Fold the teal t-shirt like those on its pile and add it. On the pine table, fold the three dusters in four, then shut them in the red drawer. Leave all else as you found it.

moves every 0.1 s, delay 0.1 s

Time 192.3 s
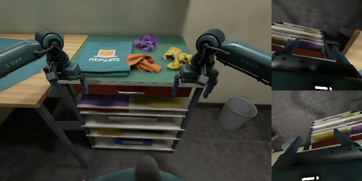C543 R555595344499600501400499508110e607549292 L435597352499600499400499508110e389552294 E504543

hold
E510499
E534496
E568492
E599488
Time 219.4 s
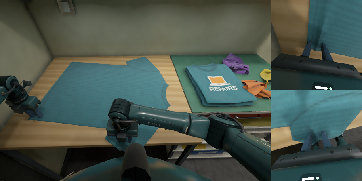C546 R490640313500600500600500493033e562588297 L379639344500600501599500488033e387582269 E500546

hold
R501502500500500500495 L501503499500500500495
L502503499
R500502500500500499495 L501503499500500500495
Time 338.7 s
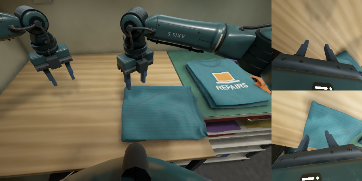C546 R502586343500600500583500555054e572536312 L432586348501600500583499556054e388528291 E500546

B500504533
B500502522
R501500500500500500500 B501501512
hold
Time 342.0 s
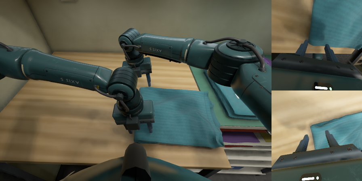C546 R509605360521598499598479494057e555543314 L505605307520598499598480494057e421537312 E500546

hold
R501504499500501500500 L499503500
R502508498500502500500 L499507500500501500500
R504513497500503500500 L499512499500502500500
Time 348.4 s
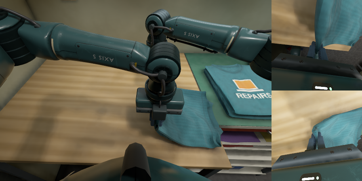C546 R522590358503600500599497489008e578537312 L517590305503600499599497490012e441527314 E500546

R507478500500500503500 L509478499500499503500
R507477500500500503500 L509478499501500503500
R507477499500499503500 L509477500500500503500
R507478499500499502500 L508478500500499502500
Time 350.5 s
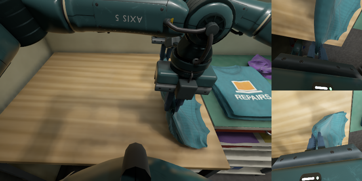C546 R528572357495600500600505492008e586530309 L523572305495600500600505492012e452516311 E500546

R500474500e499478500 L500475500e500477499
R500479500e500480500 L500479499e500480500
R500482500e500481500 L500482499e500481500
R500481500e500481500 L500481500e500480500
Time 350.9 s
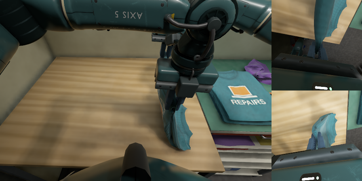C546 R528571358495600500600505492008e585529309 L524571305495600500600505492012e452516311 E500546

R500480500e500480500 L500480500e500480500
R500480500e500480500 L500479500e500480500
R500481500e500481500 L500481500e500481500
R500481500e500481500 L500482500e500481500
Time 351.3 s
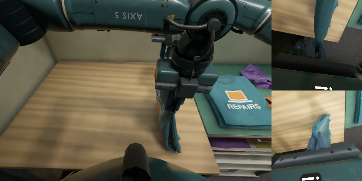C546 R528571358495600500600505492008e586529309 L524571305495600500600505492012e452516311 E500546

R500482500e500481500 L500482500e500482500
R500482500e500482500 L500482500e500482500
R500482500e500483500 L500482500e500482500
R500482500e500482500 L500482500e500481500
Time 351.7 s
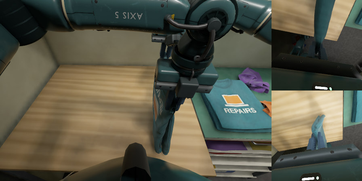C546 R528571358495600500600505492008e586529309 L524571305495600500600505492012e452516311 E500546

R500478502e500480500 L500482500e500481500
R500474505e500478500 L500484500e500483501
R500474508e501478499 L500489499e500486501
hold
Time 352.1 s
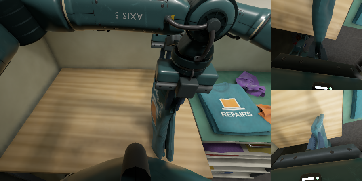C546 R528577355494600493599505491008e585532309 L524571305495600500600505492012e452516311 E500546

hold
L499500500
hold
R501476511
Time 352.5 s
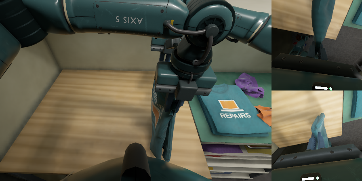C546 R528578355494600493599506491008e585533309 L523572305495600500600505492012e452516311 E500546

hold
hold
hold
hold
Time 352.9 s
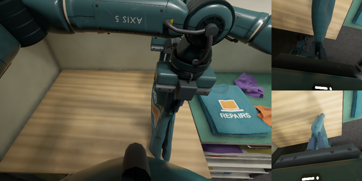C546 R528578354494600493599505491008e585533309 L523572305495600500600505492012e452516311 E500546

hold
hold
hold
hold
hold
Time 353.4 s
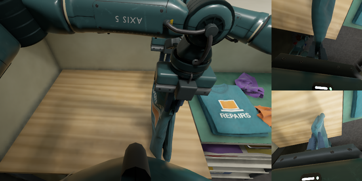C546 R528578354494600492599505491008e585533309 L523572305495600500600505492012e452516311 E500546

hold
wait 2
R501480512e501492499 L500504499e500504500
R501488512e501499499 L500511499e500511500
R501497511e501507499 L500519500e500518500
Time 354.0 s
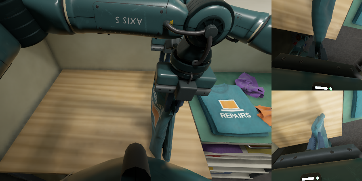C546 R528578355494600494599506491008e585533309 L524573305495600500600505492012e452516311 E500546

R501506508e500513499 L500522500e500522500
R501513504e500517500 L500521500e500522500
R501516500e499518500 L499517500e500519499
R500509500e499512500 L500509500e500511499
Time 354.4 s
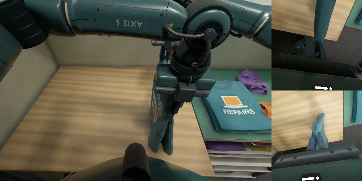C546 R528574358495600500600505492008e586530309 L524574305495600500600505492012e452516312 E500546

L500501500
hold
hold
hold
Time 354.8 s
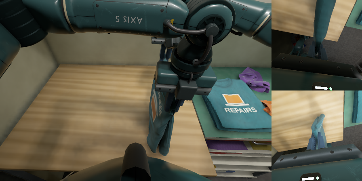C546 R528572358495600500600505492008e586530309 L524572305495600500600505492012e452516312 E500546

hold
hold
hold
hold
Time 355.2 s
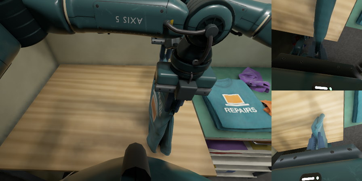C546 R528573358495600500600505492008e586530309 L524572305495600500600505492012e452516312 E500546

E495492
E481469
E461436
E443405
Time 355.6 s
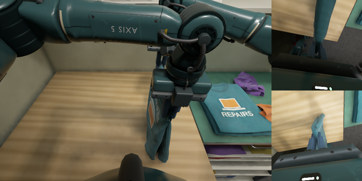C542 R522574358495600500600505496008e582532312 L520574305495600500600505496012e448518308 E497542

E431387
E430386
E440403
E460434
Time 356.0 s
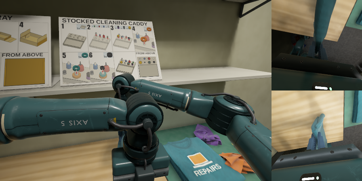C515 R485584356495600499597505525008e556541329 L498583305495600498597505525012e428527287 E481515

hold
hold
hold
hold
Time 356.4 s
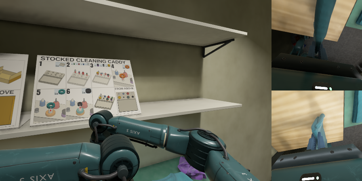C505 R472587354495600498594505535008e545545334 L490587304496600498594505535012e423531280 E475505

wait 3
E509512
E527539
E551571
E569597
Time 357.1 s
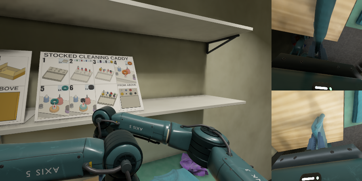C508 R477586355495600498595505531008e549544332 L493586305495600498595505531012e425530283 E477508

E576607
E569597
E549568
hold
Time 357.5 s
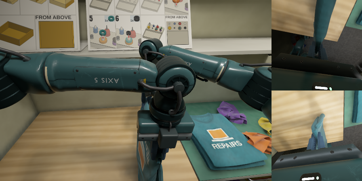C533 R516577357495600500600505501008e578535314 L517577305495600499600505501012e445521304 E495533

hold
hold
hold
hold
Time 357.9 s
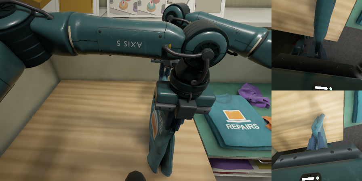C540 R528574356495600500599505492008e586532308 L524574304495600500600505492012e452518310 E500540

hold
R500500499 L500500499
R501499495500502500500 L498499495501501500500
R502498489500503501500 L495498489501503501500
R502496481500506501500 L491496481500507501500
R503495475500509501500 L487495477500510502500
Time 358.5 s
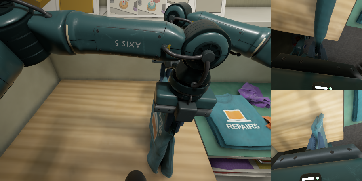C540 R529574354494600501599506489008e588532307 L523574302495600501599505490012e451518310 E500540

R504493480501510502500 L485494485501511503500
R504492487501511503500 L485493496501512503500
R504492492501511504500 L484492502501512504500
R504492493502511504500 L482491504502512504500
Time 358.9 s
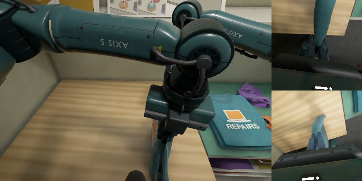C540 R530571346492600503596509474008e595532304 L516571295492600503596509473012e448516310 E500540

R504491493502512504500 L482491505503513504500
R503490495502512504500 L482490506502513504500
R503490496502511503500 L481490507502513504500
R503491496502511503500 L481491507502513504500
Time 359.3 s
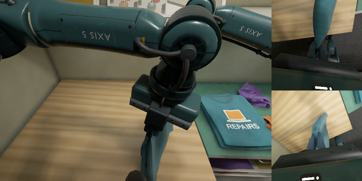C540 R532567343487599509589516458008e600531300 L509567298487599508588515456012e443513309 E500540

R503491497502511504500 L482491507502512504500e486489495
R502491497502511504500 L482491508502512504500e485483492
R502492498502511504500 L483492508502513504500e485488493
R501493498502511503500 L484493509503513504500e486494495
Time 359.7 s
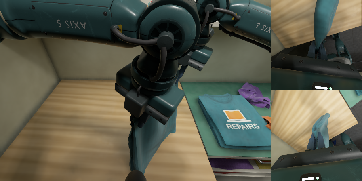C540 R533564341483598514580522444008e604530298 L500564301483598514577522440011e436509307 E500540

R500493498503511502500 L484493510504512504500e485490493
R499494499504510502500 L485494510504512503500e484487491
R500495499505510502500 L486495511504512502500e484491492
R500495499505510501500 L487494514505512502500
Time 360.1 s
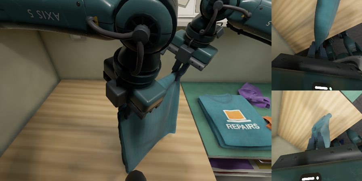C540 R533560341482596522569528433008e606529296 L493561305482596522563529428011e429505304 E500540

R499495499505510500500 L487494515505512502500
R498495499505510501500 L487494516505512502500
R498495499505510501500 L488495518505512502500
R499495499505510501500 L489495519505512502500
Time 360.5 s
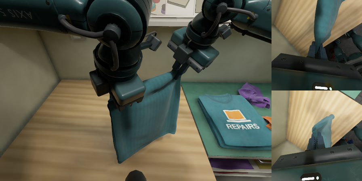C540 R533558340485594531558534426008e606527295 L487558312484593532548536420011e422505302 E500540

R498495499505510501500 L489495520505512502500
R497495499506509501500 L488495521505512502500
R496496500506509500500 L488496522505513502500
R496496500505510500500 L490496523505513502500
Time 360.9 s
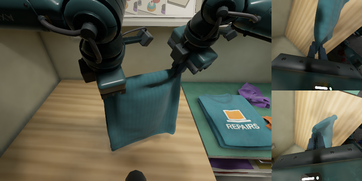C540 R532556340489591541546541421008e606525295 L482556321488590541531543415011e414507300 E500540

R496496500505510501500 L491496524506512502500
R496497500505510501500 L491496525506512502500
R496497500505510501500 L491496525505512502500
R495497501505509501500 L491497525505511502490
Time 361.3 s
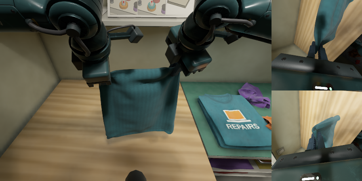C540 R530555340495587549533548419008e603523297 L478555331495587550513550414011e406511298 E500540

R496498501504507501500 L494498519504508501500
R498499500502504500500 L497499511502505501500
R499499500501502500500 L499499505
R500500500 L500500501501501500500
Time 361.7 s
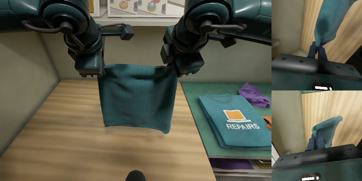C540 R528554340500584554524552418008e600522298 L475554340499584554500554416009e402513296 E500540

L500500500
hold
hold
hold
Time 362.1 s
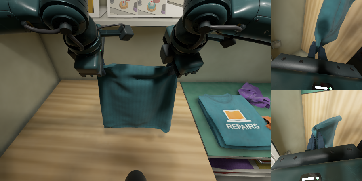C540 R528554340500584554524553418008e600522298 L475554340500583555499555417009e402514296 E500540

hold
hold
hold
hold
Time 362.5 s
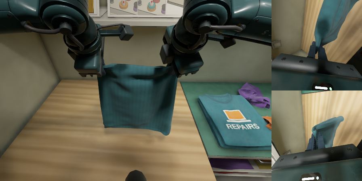C540 R528554340500584554524553418008e600522298 L475554340500583555500555417009e402514296 E500540

hold
hold
hold
hold
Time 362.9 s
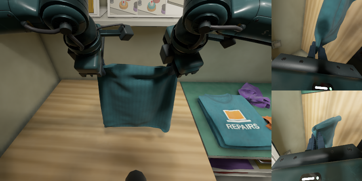C540 R528554340500584554524553418008e600522298 L475554340500583555500555417009e402514296 E500540

hold
hold
hold
hold
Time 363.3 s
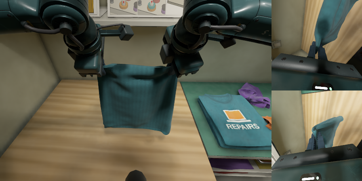C540 R528554340500584554524553418008e600522298 L475554340500583555500555417009e402514296 E500540

hold
hold
hold
hold
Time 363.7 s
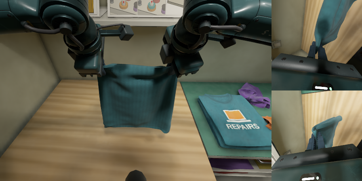C540 R528554340500584554524553418008e600522298 L475554340500583555500555417009e402514296 E500540

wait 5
B498496500
B495490500
B491485500
B487479500
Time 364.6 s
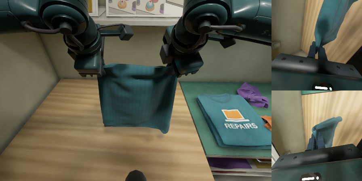C540 R528554340500584554524552418008e599522299 L475554340500584555500555416009e401514297 E500540

B485474500
B483471500
B482469500
B481467500
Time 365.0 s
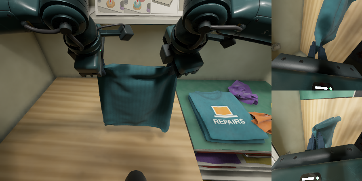C540 R528554340500584554524553418008e598522299 L475554340500583555500555417009e400514297 E500540

B480466500
B480466500
B482468500
B484471500
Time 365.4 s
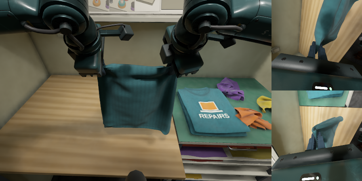C540 R528554340500584554524553418008e598522300 L475554340500583555500555417009e400514297 E500540

B486475500
B488480500
B491486499
B495491500
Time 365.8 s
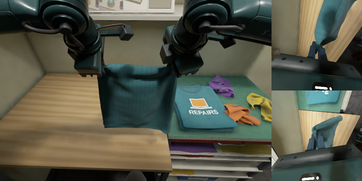C540 R528554340500584554524553418008e599522299 L475554340500583555499555417009e401514297 E500540

hold
B500497500
B500493499
B499487500
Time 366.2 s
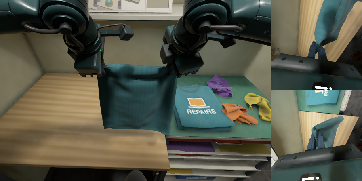C540 R528554340500584554524553418008e600522298 L475554340500584555500555417009e402514296 E500540

B499482500
B499477500
B499473500
B499470500
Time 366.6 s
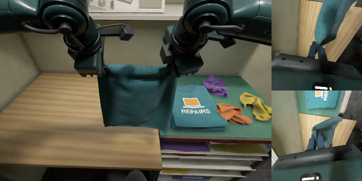C540 R528554340500584554524553418008e599522298 L475554340500583555500555417009e401514296 E500540

B499468500
B499466500
B498464500
B498464500
